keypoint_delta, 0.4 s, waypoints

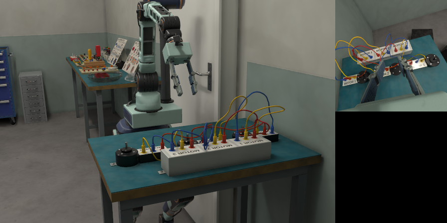R 62 267 1292, 19 80 -57, -94 -1 -33, 45. Base. Camera 1333, -1 26 97, 100 2 0

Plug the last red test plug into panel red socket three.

R500499500499500502499500502 B500500500
